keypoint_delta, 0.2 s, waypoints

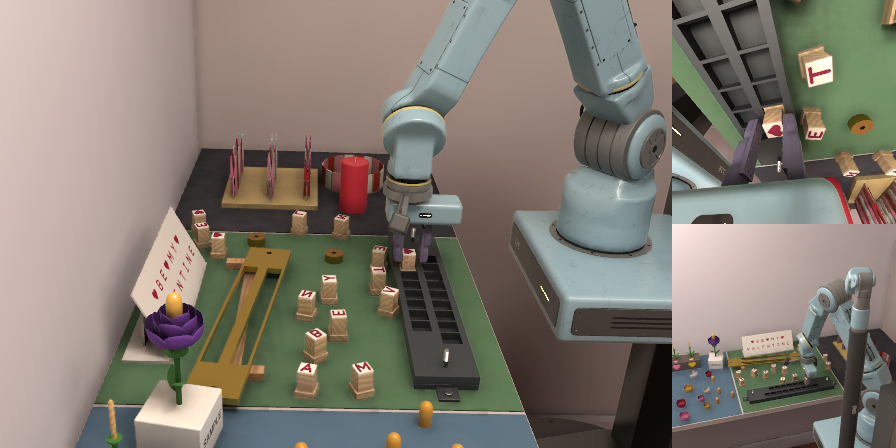R 117 497 1009, 0 100 0, -100 0 -2, 25. Camera 540, 2 41 91, 100 -4 0

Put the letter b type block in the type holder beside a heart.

R497477495499500501500500497
